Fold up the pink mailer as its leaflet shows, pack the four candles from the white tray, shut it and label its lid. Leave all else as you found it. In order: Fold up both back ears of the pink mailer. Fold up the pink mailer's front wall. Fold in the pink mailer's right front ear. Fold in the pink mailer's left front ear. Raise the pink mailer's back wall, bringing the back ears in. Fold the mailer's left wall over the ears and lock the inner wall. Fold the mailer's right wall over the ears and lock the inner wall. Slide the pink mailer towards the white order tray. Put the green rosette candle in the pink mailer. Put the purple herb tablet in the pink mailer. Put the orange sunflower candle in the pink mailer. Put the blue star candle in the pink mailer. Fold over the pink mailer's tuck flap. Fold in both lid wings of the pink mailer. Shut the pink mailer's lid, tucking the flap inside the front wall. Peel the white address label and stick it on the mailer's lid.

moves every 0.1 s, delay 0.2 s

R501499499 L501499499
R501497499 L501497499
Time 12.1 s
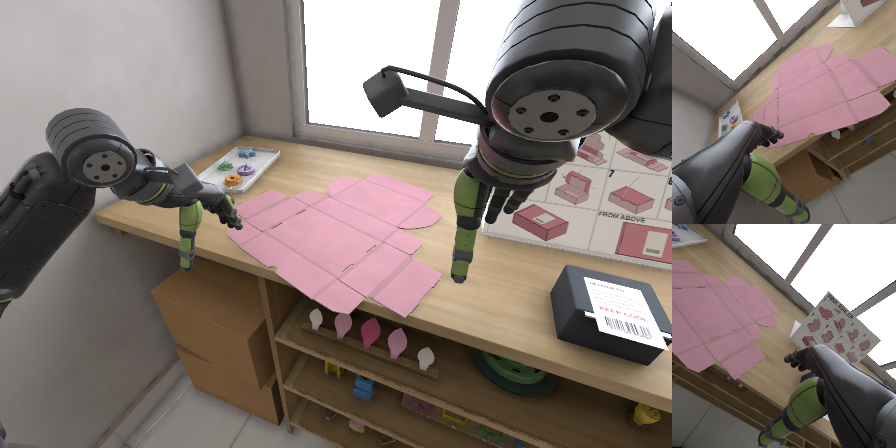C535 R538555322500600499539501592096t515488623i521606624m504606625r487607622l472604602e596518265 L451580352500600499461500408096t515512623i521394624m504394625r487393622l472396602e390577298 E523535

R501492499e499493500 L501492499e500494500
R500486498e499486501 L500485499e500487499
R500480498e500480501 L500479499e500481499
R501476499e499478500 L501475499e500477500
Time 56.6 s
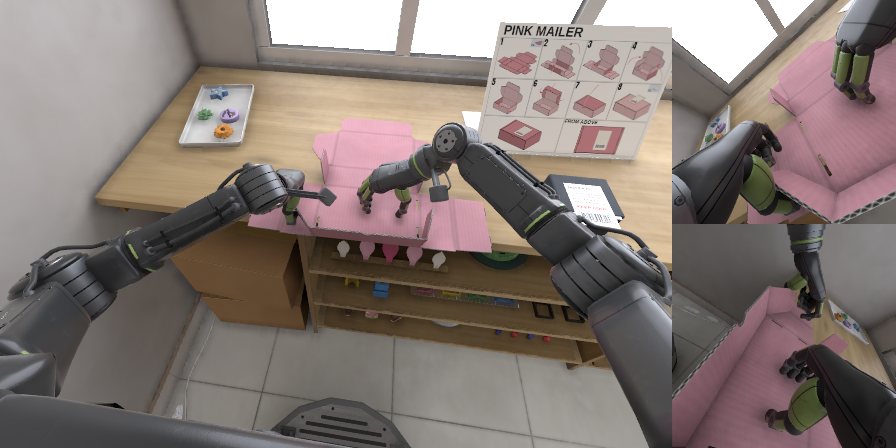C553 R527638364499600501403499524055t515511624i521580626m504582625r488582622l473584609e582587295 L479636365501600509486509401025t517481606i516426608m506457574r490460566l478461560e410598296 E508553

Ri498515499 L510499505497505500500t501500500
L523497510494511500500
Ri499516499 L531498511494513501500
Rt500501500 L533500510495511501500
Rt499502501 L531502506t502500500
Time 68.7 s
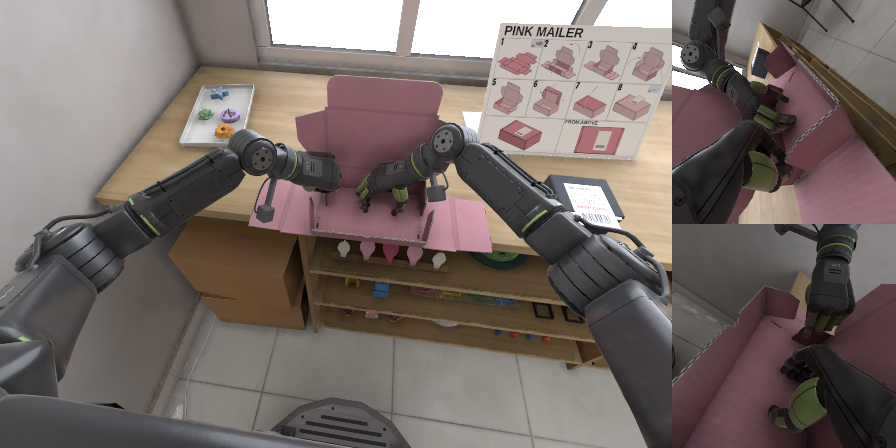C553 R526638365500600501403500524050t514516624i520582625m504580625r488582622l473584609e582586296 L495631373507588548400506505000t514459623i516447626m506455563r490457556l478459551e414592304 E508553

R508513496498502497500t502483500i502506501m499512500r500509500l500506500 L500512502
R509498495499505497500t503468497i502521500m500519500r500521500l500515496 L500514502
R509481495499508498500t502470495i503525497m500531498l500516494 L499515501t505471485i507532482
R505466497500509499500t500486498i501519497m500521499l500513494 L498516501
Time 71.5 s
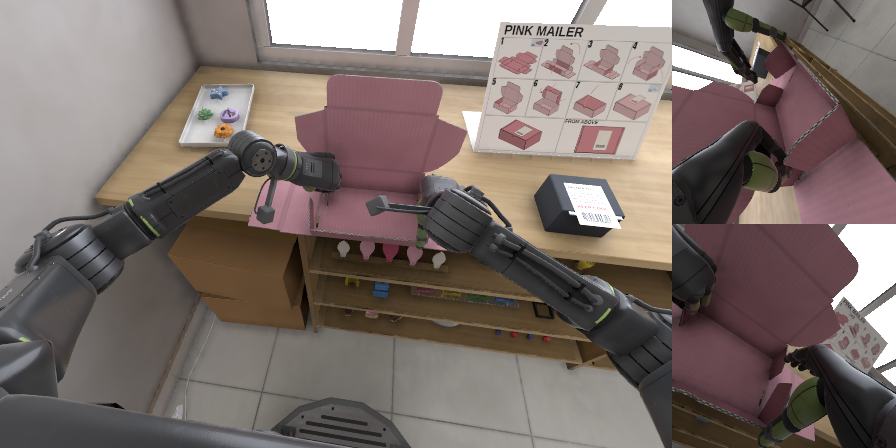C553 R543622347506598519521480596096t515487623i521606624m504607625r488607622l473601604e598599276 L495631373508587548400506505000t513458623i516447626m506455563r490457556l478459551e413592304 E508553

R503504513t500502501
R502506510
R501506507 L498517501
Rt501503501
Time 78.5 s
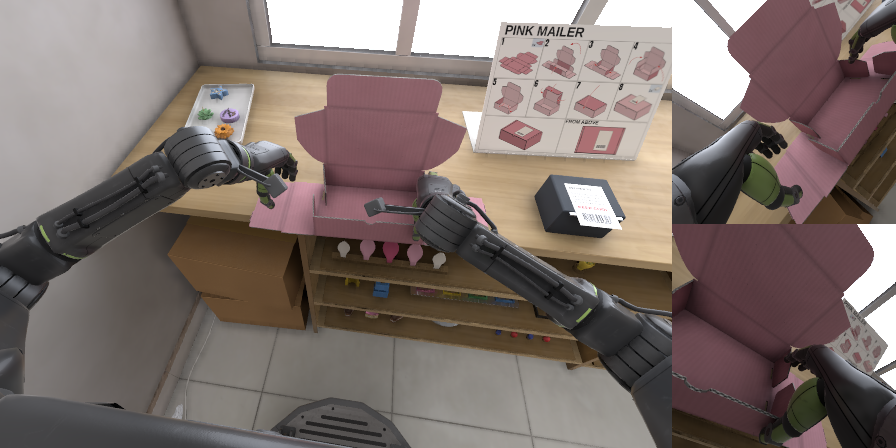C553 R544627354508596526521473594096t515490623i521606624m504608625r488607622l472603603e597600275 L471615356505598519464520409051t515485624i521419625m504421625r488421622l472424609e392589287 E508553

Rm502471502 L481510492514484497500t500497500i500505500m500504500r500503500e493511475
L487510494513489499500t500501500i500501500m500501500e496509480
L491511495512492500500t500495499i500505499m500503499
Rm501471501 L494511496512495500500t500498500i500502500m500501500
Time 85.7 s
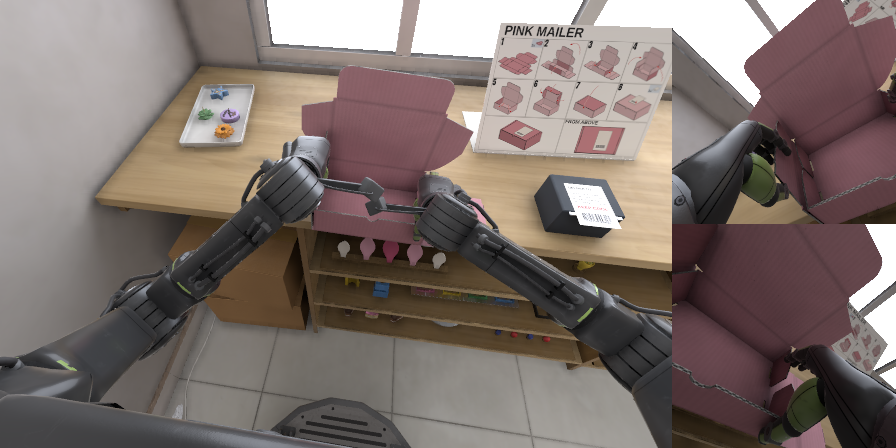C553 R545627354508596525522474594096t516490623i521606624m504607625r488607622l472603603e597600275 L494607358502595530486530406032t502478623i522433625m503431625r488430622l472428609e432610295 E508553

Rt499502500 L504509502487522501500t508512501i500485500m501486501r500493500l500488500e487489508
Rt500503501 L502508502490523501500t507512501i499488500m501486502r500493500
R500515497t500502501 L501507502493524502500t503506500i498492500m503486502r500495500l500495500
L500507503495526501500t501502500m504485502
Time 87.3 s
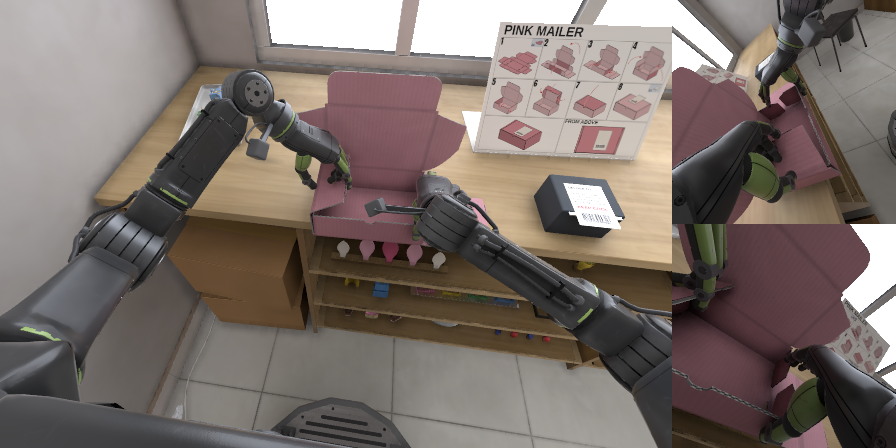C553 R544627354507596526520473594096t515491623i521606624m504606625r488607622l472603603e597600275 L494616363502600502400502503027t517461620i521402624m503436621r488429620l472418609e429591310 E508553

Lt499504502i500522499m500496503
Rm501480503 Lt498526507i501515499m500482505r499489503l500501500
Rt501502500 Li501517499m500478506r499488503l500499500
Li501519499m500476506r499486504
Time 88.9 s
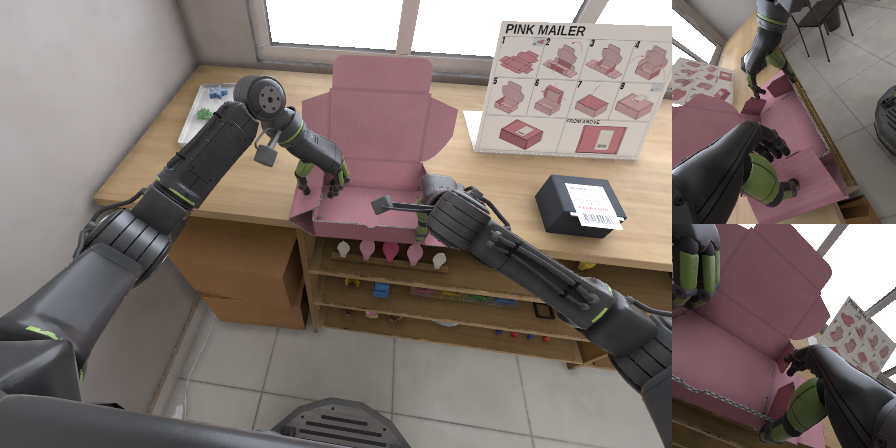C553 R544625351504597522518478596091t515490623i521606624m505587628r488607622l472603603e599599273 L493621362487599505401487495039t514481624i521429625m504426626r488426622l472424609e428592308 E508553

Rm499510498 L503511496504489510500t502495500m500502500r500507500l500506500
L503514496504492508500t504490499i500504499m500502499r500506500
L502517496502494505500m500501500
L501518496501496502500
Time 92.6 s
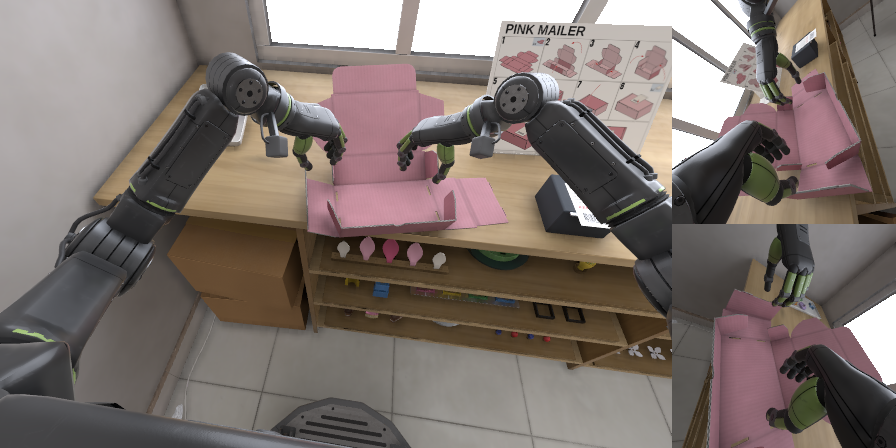C553 R543611367498600503411497545054t515513624i521581625m504581625r488582622l472584609e596576291 L494603365500599517407506463034t515478624i521429625m504429625r488428622l473426609e423593306 E508553

R490526504498479497500
R489535501499482497500
R490538499500486497500
R491538498500490498500
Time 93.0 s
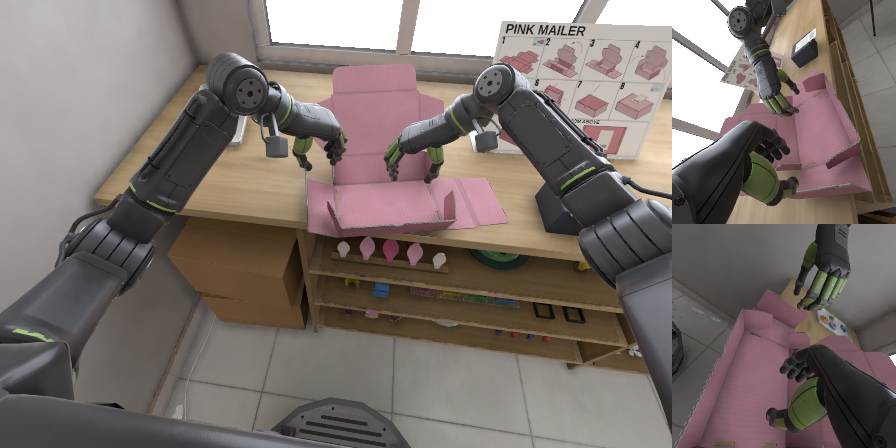C553 R539622370501600499401502514054t515513624i521581625m504581625r488582622l472584609e582575299 L494603365500599517407506463034t515478624i521429625m504429625r488428622l473426609e423593306 E508553

R494534498500495499500
R498528498501498499500
R500516499
R500505499
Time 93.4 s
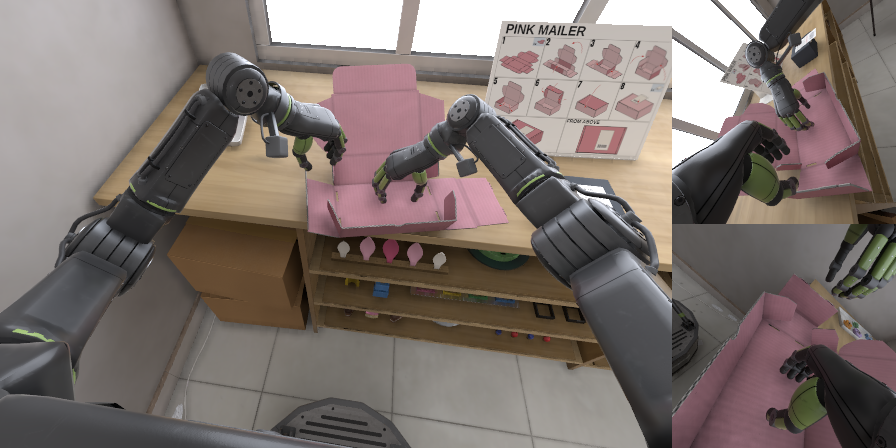C553 R536637370504600500400504504054t515513624i521581625m504581625r488582622l472584609e573578300 L494603365500599517407506463034t515478624i521429625m504429625r488428622l473426609e423593306 E508553

Rm500501500
Rm500502500
Ri499502500
R502506498
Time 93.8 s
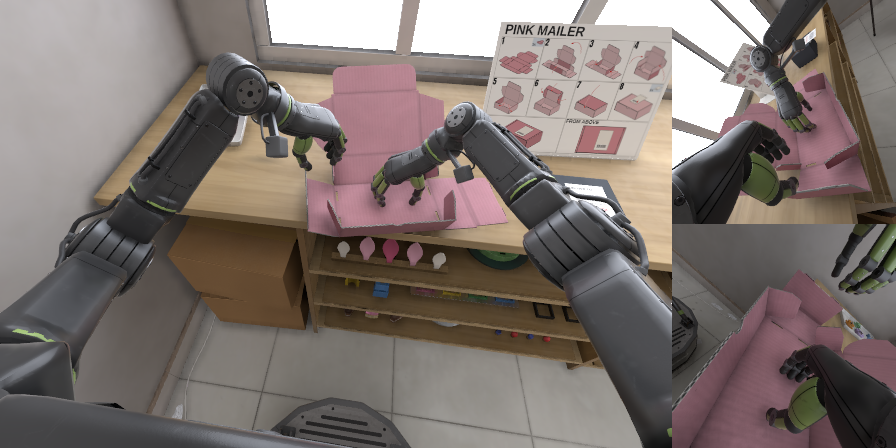C553 R536638370503600500400503504053t515513624i522580625m504580625r488582622l472584609e572578301 L494603365500599517407506463034t515478624i521429625m504429625r488428622l473426609e423593306 E508553

R502509498
R502512498
R502513498i499503501m500502501
R502514498
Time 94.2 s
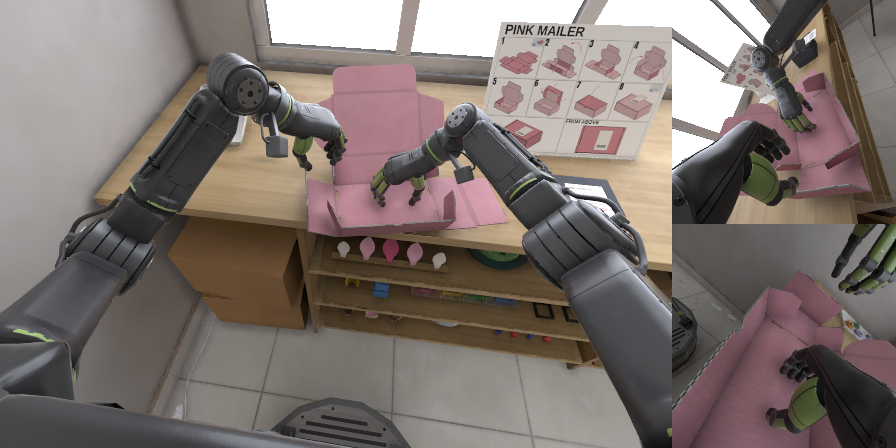C553 R536638371501600501400501504053t515513624i521580624m504580625r488582622l472584609e571578301 L494603366500599517407506463034t515478624i521429625m504429625r488428622l473426609e423593307 E508553

R502515498499500497500
Ri499505502m501504502
R503515498
Ri498506502
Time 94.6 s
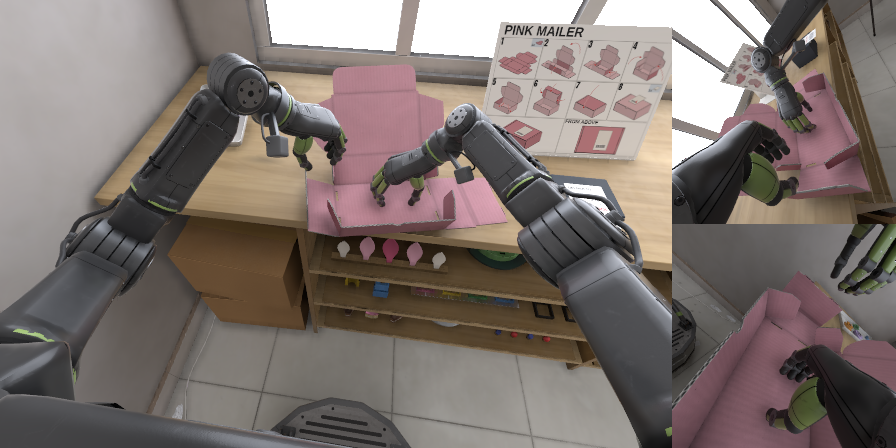C553 R535638371500600500400500504052t515512624i521579625m504579625r488582622l472584609e570578302 L494603366500599517407506463034t515478624i521429625m504429625r488428622l473426609e423593307 E508553

R503516498i498507501m500505501
hold
Ri499508500
Ri499508500 Lt500503501i499496501m500503499r500501500
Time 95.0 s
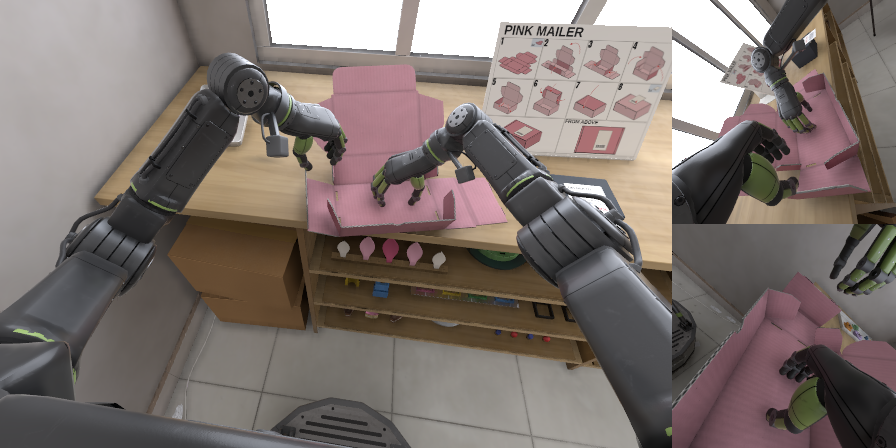C553 R536638371500600500400500503053t515512624i521579626m504581625r488582622l472584609e570578303 L494603366500599517407506463034t515478624i521429625m504429625r488428622l473426609e423593307 E508553

Ri499508500 Lt500513502i498485502m501516489r500510495l501505499
Ri499509501m500504501 Lt500524501i496474500m501524472r501526479l504522491
Lt501528499i495473498m502522457r502530459l506534472
Lt501522497i496481497m501509465r503520456l505528458
Ri499510500 Lm501503480r501506471l502512465
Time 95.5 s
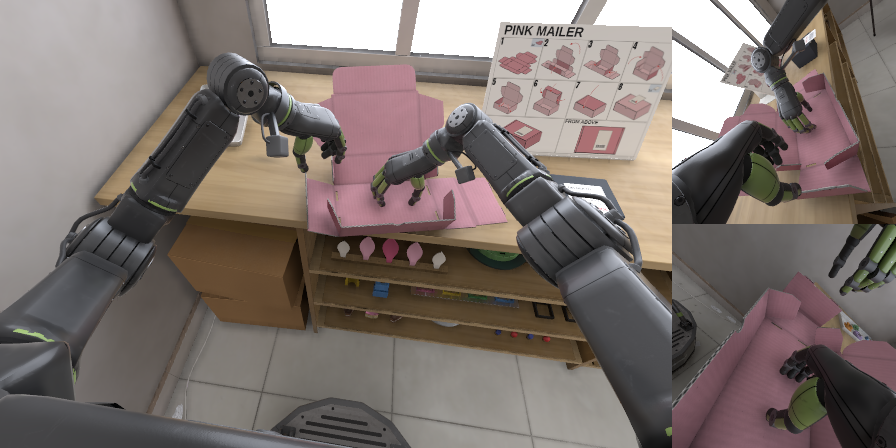C553 R536638371500600500400500503053t515512624i521579625m504581625r488582622l472584609e570578303 L494603366500599517407506463051t514496626i518408627m505450604r488449607l476442604e423593307 E508553

Lm501501492l500500480
Lm500501497r500500497l500499494
L500501500499501500500t500496501i500504501r500499496l500499496
R501517498i499510501 L506509492496506501500t500488501i500512501
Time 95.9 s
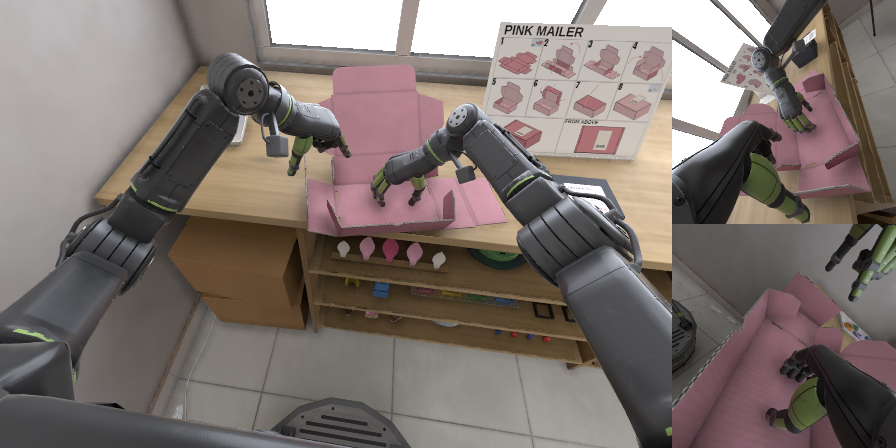C553 R536638371500600500400500503054t515512624i521580625m504582625r488582622l472584609e570578303 L494603366500599517407506463071t515512623i515396624m506457575r490461570l479462562e423593307 E508553

L512519483492511501500t500486501i500512500
Ri499511501m499503502 L513526481491513501500t500487500i500508499
L512526483491512501500t500488500i500509499
L508527488493509501500t500487500i500512500
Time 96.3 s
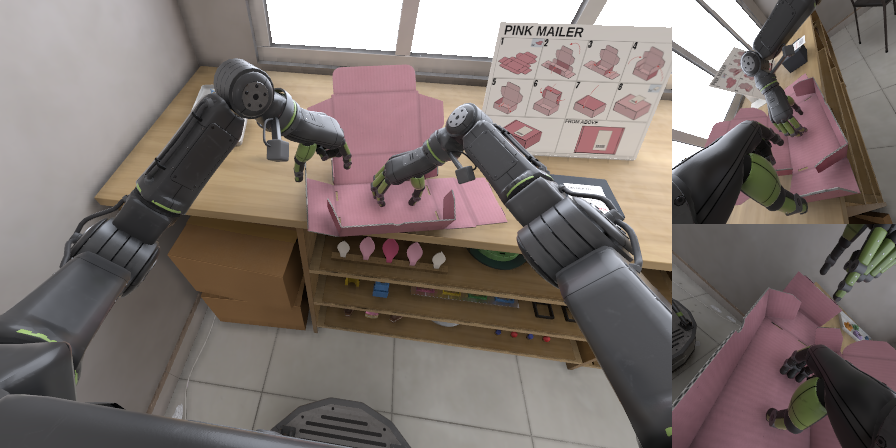C553 R536638371500600500400500503054t515512624i521580625m504582625r488582622l472584609e570578303 L497609361500600509404503473052t516499624i515410626m506457574r490460566l479461560e425595307 E508553

Ri499512500 L506528492495506500500t501501500i500513500
Rm499503501 L507525497t501504500i500512500
L509520502t501499500i500503500
R501517499i499513500 L511519505t501493500i500503500m500500498r500500498l500500499
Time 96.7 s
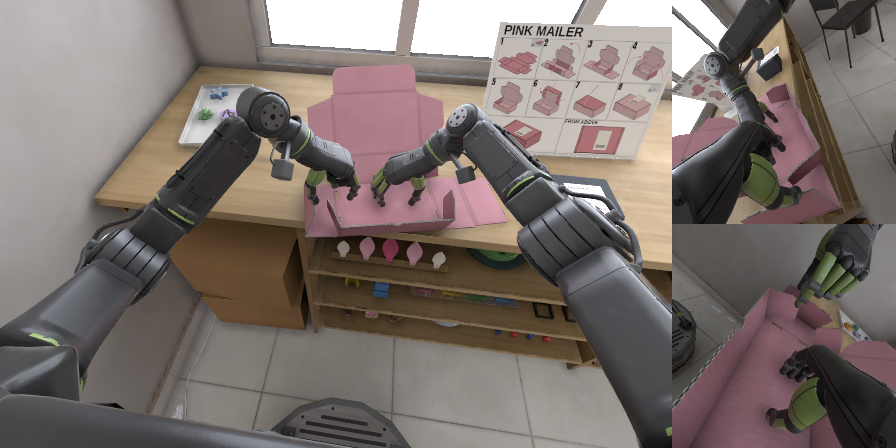C553 R536638371500600501400500503054t515512624i521580626m504582625r488582622l472584609e570578303 L501620355500600500401500485035t514490624i515423625m506457574r490460566l479461559e428598306 E508553

Rm500502501 L514515506m500500497l500500498
Ri500512500m500501501 L518508505r500500498
L521503504t500493500i501508499m500500498r500499498l501499498
L515500503t500493499i500507499
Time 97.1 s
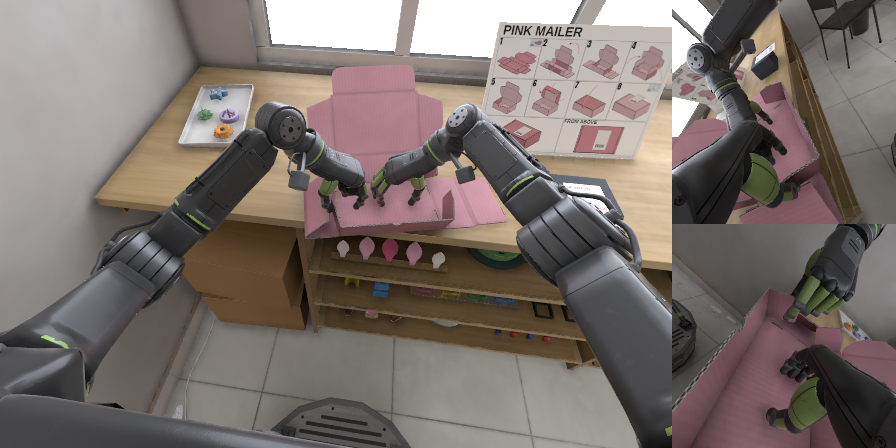C553 R536638371500600501400500503054t515513624i521581625m504582625r488582622l472584609e570578303 L507625357500600500401499485026t516482624i515427625m506457572r490460565l478461558e434599306 E508553

Ri500513500 L505498502t500491499i500508499
Rm499501501 L495490502t500491499i500507499m500500499r500500499
L487481503t500492499i500507499r500500498l500500499
L485476506501500500500t501492498i501507498m500500498
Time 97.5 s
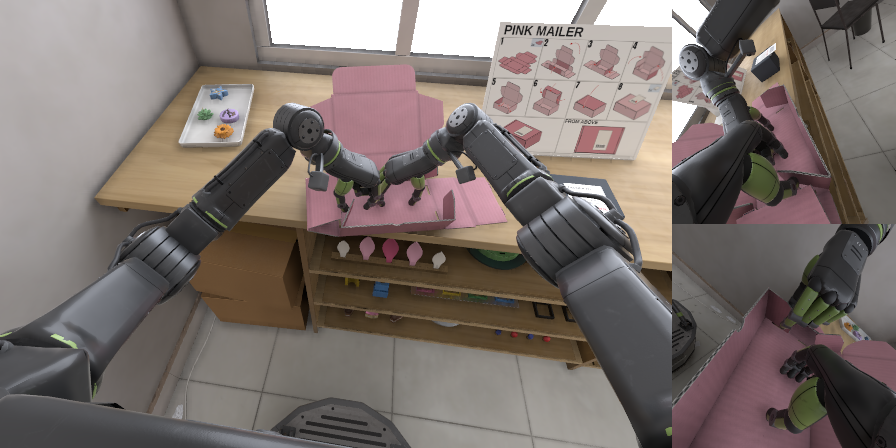C553 R536638371500600500400500503054t515512624i521580625m504582625r488582622l472584609e569578303 L512625357500600500401500485015t515476624i516435624m506457571r490459563l479460557e436598307 E508553

Ri500514500m499500501 L487475508503499500500t500503501i499493501m500500502r500500502l500500502
L488478515507498500500t499505502i499491502r500499503l500500502
L487483521510497500500r500500503
L486488527513496501500m500500502r500500502l500500502
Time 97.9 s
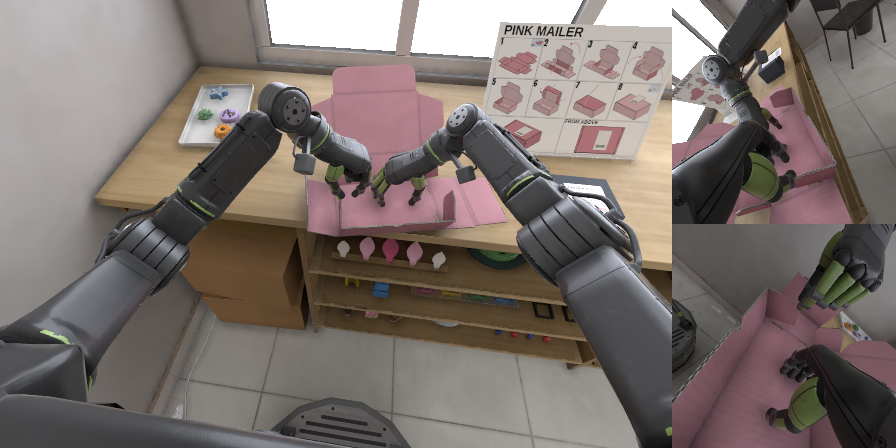C553 R536638371500600500400500503054t515512624i521580625m504582625r488582622l472584609e570578303 L506615360500600504401501484009t516471623i516437624m506457570r490459563l479460557e432594309 E508553

Ri500514499 L486493530515496501500m500500502
L487498530516497501500m500500502l500501501
Ri500515499m499499501 L490501528516499502500
Ri500511500 L494505525516502503500
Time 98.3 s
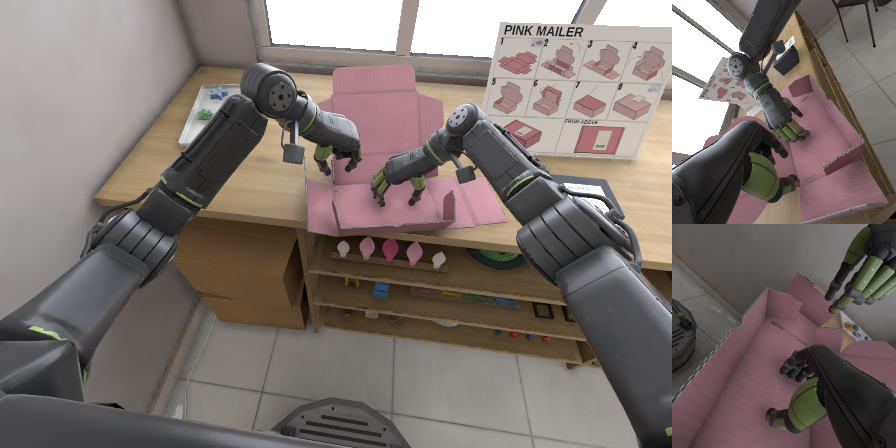C553 R536638371500600500400500503055t515512624i521582625m504582625r488582622l472584609e570578303 L501610372498597524402504479016t515475625i515432625m506457573r490459566l479460559e429592310 E508553

L497508522515503503500
Rm499500502 L499506514510502502500
Ri500510501
Rt499501500
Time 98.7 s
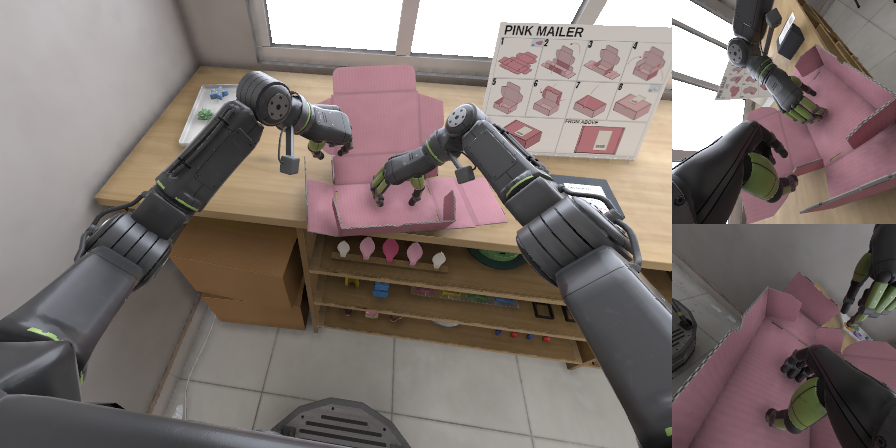C553 R536638371500600501400500503056t515512624i521583625m504581625r488582622l472584609e570578303 L498612383496589545402504482016t515475625i515431625m506457574r490459566l478461559e428593309 E508553

hold
Ri500510500
Ri500509500
L499501501
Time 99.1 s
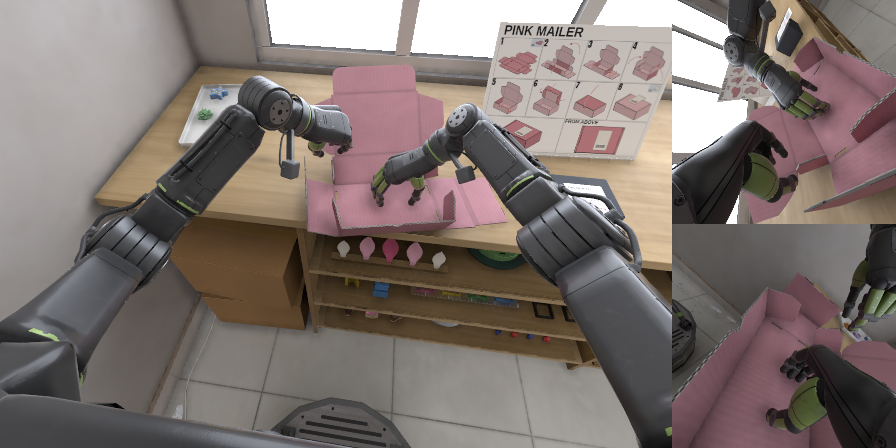C553 R535638371499600501400499503055t515512624i521583626m504581626r488582622l472584609e570578303 L498612383496588547402504482016t515475625i515431625m506457574r490459566l478461559e428594309 E508553

L499501502
Rt501500500i500508500m498501501
hold
hold
Ri500507500 L500508503
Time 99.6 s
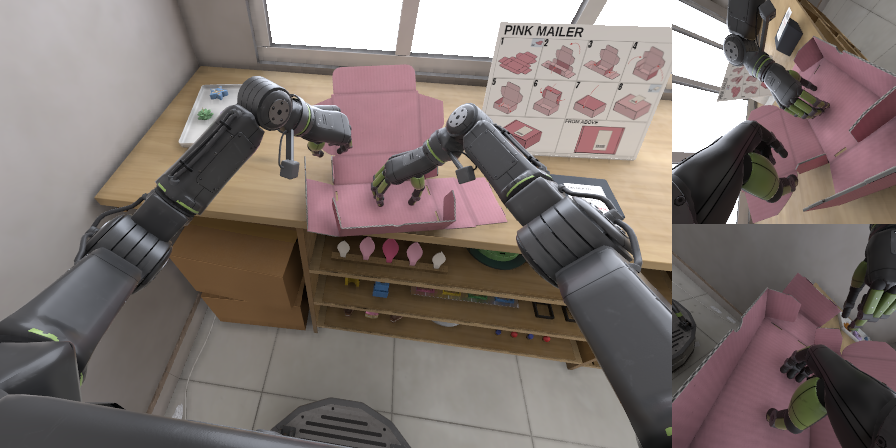C553 R535638371499600501400499503055t515512624i521583626m504581625r488582622l472584609e570578303 L498612384496588547402504482016t515475625i515431625m506457574r490459566l478461559e428594309 E508553

Ri500507499 L500516506500501499500
Rm500501501 L501520507
L501519507
Rt500501500i500506500 L501518507
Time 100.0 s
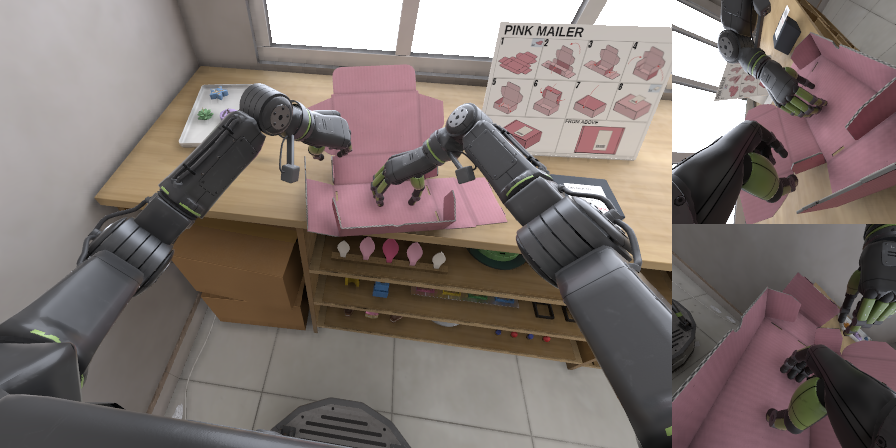C553 R535638371500600501400500503055t515511624i521583625m503581625r488582622l472584609e570578303 L498617386497588547402505483016t515475625i515431625m506457574r490459566l478461559e429595308 E508553

Rt500502500m500502502 L501517506
L501511504
Ri499506501m500503502
Rt500503500
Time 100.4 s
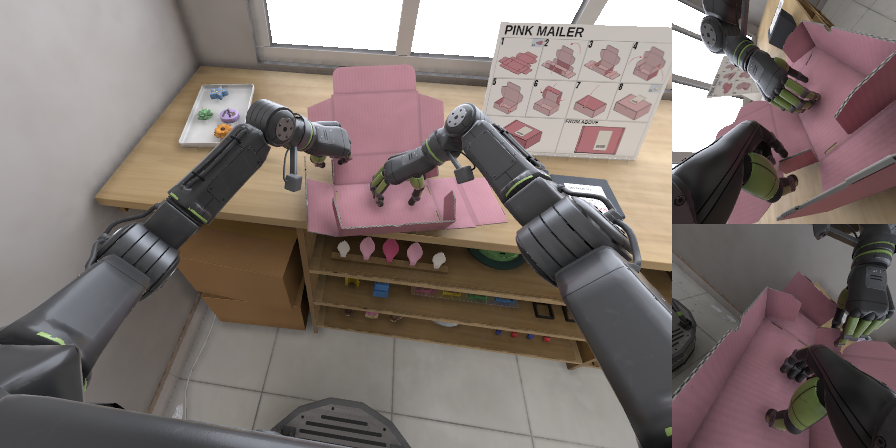C553 R535638371500600501400500503055t515511624i522583625m504580625r488582622l472584609e570578302 L499624388497588547402505483016t515475625i515431625m506457574r490459566l478461559e431597307 E508553

Ri499505501 Lt500494500i500505500
hold
Rm500503502 Lt500494500i500505500
Lt500495500i500505500
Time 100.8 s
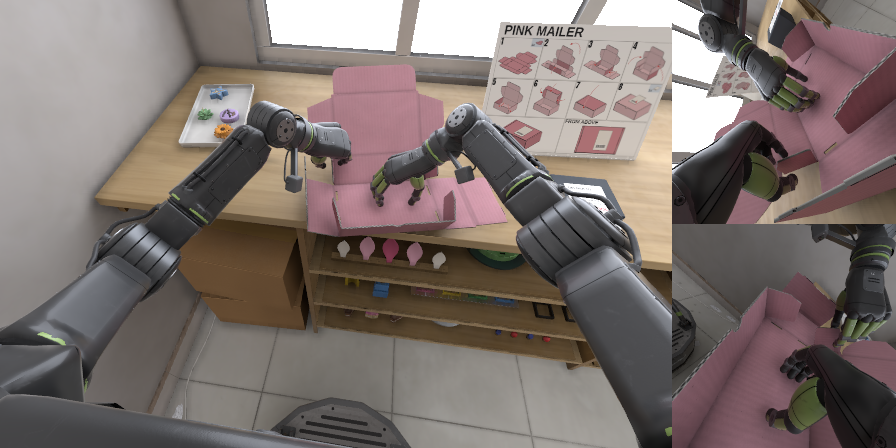C553 R535638372500600501400500503055t515512624i522583625m504581625r488582622l472584609e570578303 L499624388497588547402505483010t515470625i515435626m506457574r490459566l478461559e431597307 E508553

Ri498504501 Lt500495500i500505500
Lt500495500i500506500
Ri498503501 Lt500495500i501506500
Rm500504502 Lt500495500i501506500
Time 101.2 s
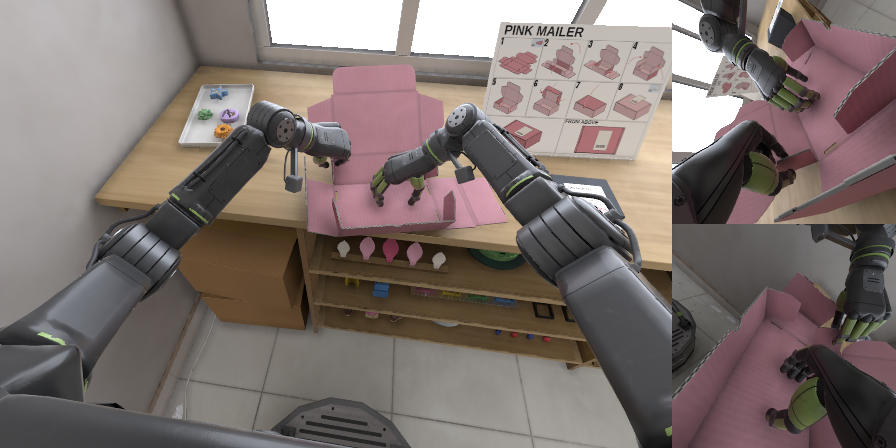C553 R535638371500600501400500503054t515513624i521582625m504581625r488582622l472584609e570578303 L499624388497588547402505483001t515465625i516441626m506457574r490459566l478461559e431597307 E508553

Rt499502500 Lt500494500i501506500
Lt500497499i500503499
Lt501491497i501509497m500500499r500500499l501500499
Rt500501500i498503501 Lt502485494i503515493m500500497r500500497l501500497
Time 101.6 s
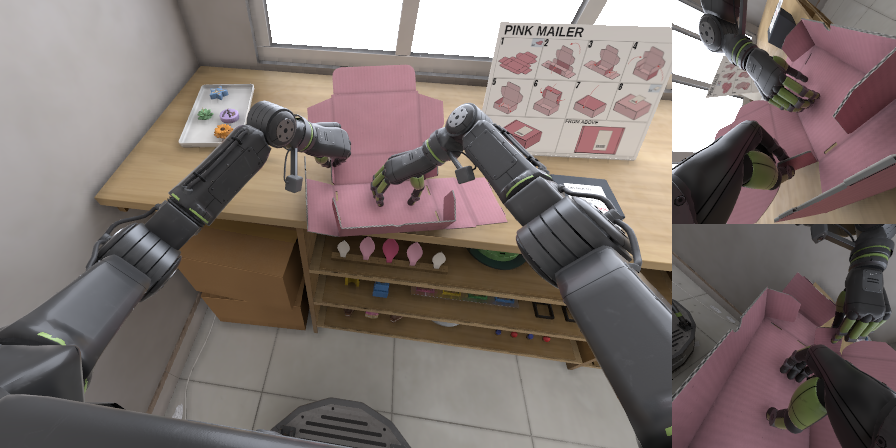C553 R535638371499600501400499503053t515513624i521582626m504580625r488582622l472584609e570578303 L499624388497588547402505483000t515461625i516445626m506457574r490459566l478461559e431597307 E508553

Rm501505502 Lt503480492i503515493
Rt500500499m501505501 Lm500500497r500500497l501500497
Rt500499500i498503500 L500500499t502480493i502518493m500500497r500500497l501500498
Rt500498500i498502500m501505501 L504501493t502482493i502519492m500500497l500500498
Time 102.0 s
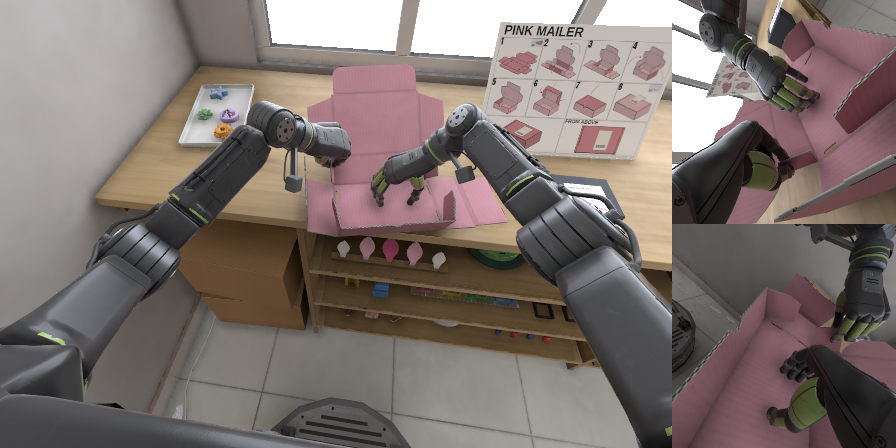C553 R535638371499600501400499503052t515514624i521582626m504581626r488582622l472584609e570578302 L499624388497588547402505483000t515459624i518447626m506457571r490459563l479461556e431597307 E508553

Rm501505501 L508502487i502520492m500500497r500500497l500500498
Ri498502500 L509504484
Ri498502500 L508506483m500500497r499499497l500499498
L507509483
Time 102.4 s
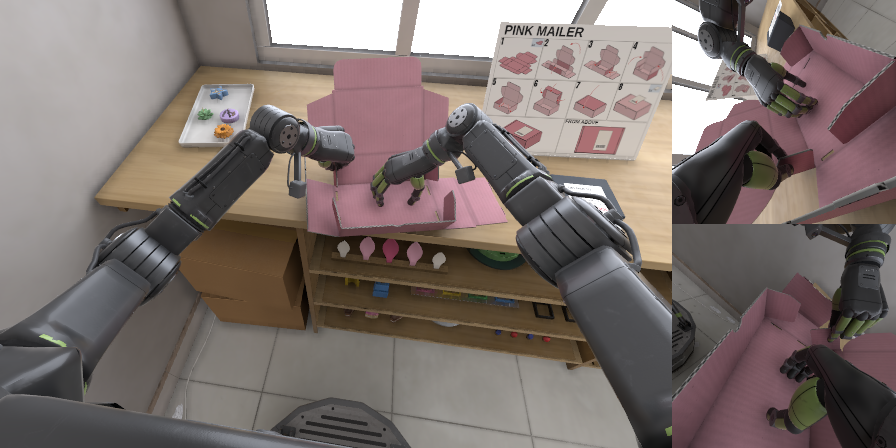C553 R535638371499600500400499503054t515513624i521582626m504581625r488582622l472584609e570578303 L502624383497588547402506483000t515458624i516446626m506457567r491460559l479461554e430599305 E508553

Rm500505501 L506511484m500500497
Ri498501500 L505513484m500499498r500499498l500499499
L503513486
L502509491
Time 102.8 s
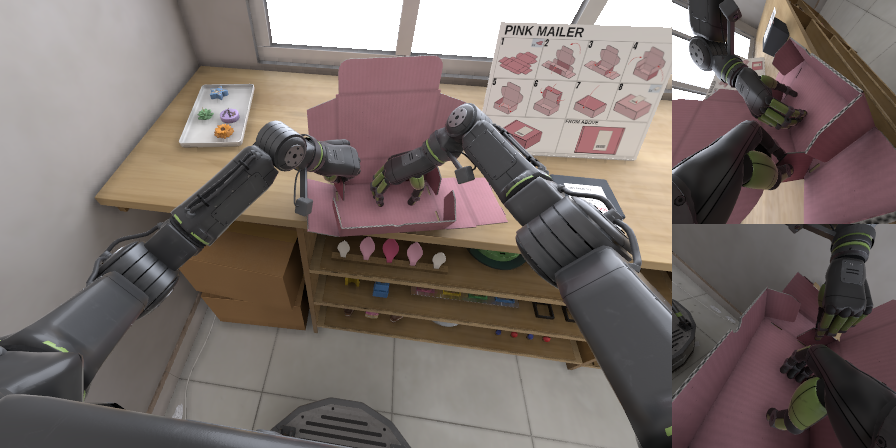C553 R535638371500600501400500503054t515513624i521582625m504581625r488582622l472584609e570578303 L504628376497588548402505483000t514458624i516446626m506456564r490459557l479460552e429603302 E508553

hold
Rt501499501 L503504497
Ri498501501m500506502
Lt506479492i504524490r500499500l500499500
L503507498t508470485i507532482m500499500
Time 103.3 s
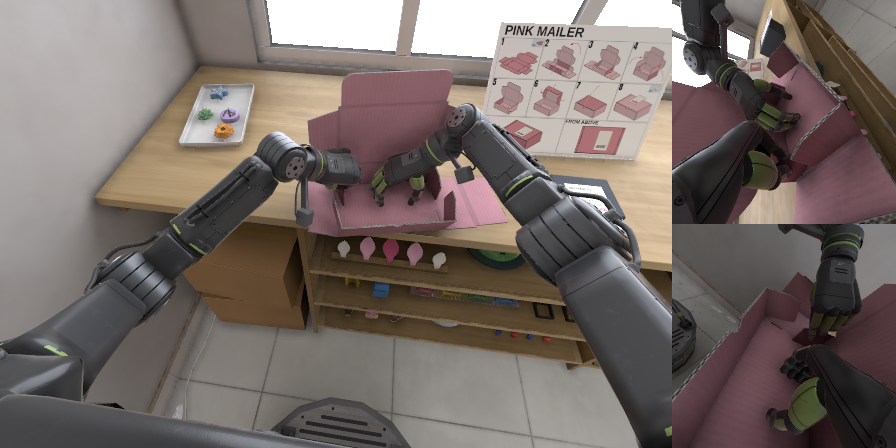C553 R535638371500600500400500503054t515512624i521582625m504581625r488582622l472584609e570578303 L504629374497588548402506483000t513458624i516446626m506456563r490458556l478459551e428604300 E508553

L503510498t508468484i507534481
Rt501499500 L502512497
Ri498501501 L502514497i507532482m500500499
Rm500507502 L502515497t506467484
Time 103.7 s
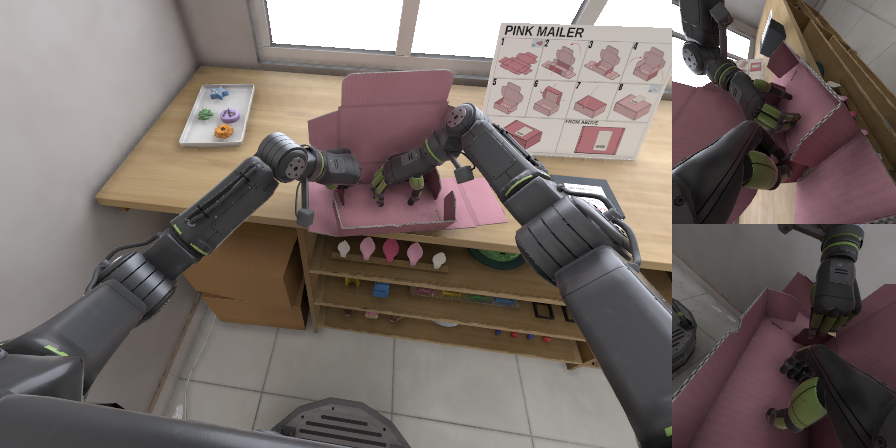C553 R535638372500600501400500503054t515512625i521582625m504581625r488582622l472584609e570578303 L504630375497587548402506483000t513459624i516447626m506455563r490457556l478458551e428604300 E508553

Rt501499499 L502515497
R504518499 L502515498
L502515498
Rt500501500
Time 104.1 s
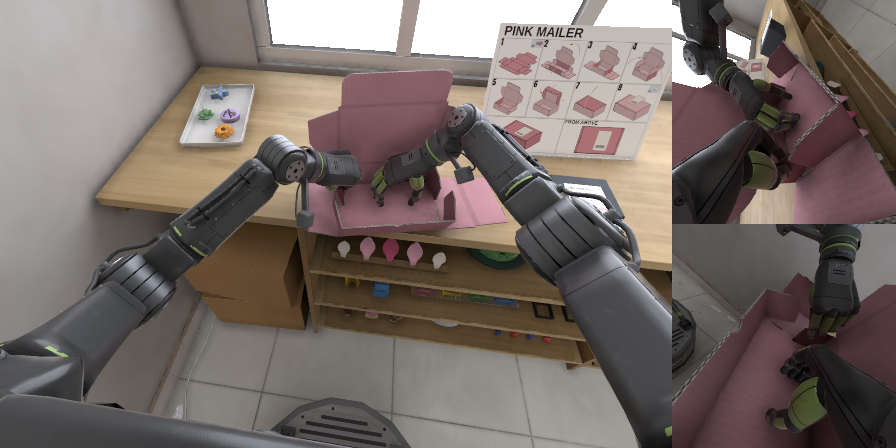C553 R536638372500600501400500503055t515512624i520581625m504581625r488582622l472584609e570578303 L504630375497587549402507483000t511458624i516447626m506455563r490457556l478458551e428604300 E508553

Ri499501501
R504515499t500495500i499508500m501513501r500506500l500505500
R507501499499505496500t500482500i499522499m501524500r500518500l500515495 L502516498
R509484499499508497500t500480500i499530495m501537497r500522500l500517494 L502517498
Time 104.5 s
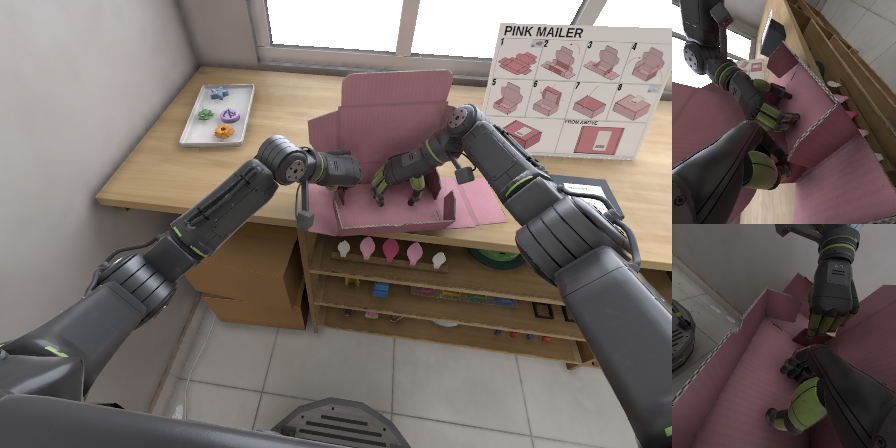C553 R536638372500600501400500503056t515511624i520582626m504583625r488584622l472586610e570578303 L504630375498587549402507483000t511458624i516447626m506455563r490457556l478458551e428604300 E508553

R508468499500509499500t500483499i500520496m501533495l500513494
R509459499500509501500t500491498i501505499m500506499r500508499
R509462498500510502500t500496499i502497502m499491502
R509468498501512502500m499488503
